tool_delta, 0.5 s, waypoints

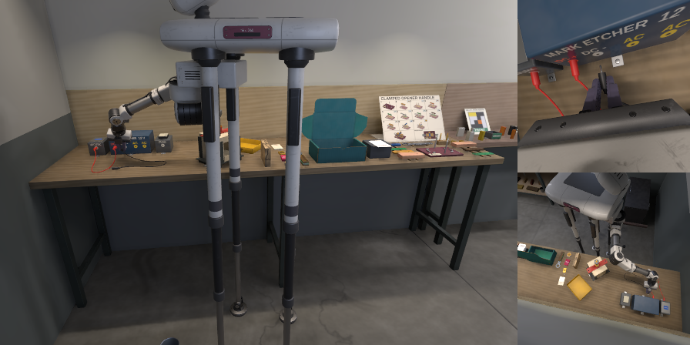R -736 512 1585, -20 87 46, 98 15 15, 12. Base. Camera 1366, 0 38 92, 100 0 0

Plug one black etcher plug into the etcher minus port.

R519500512499500502488 B500500500
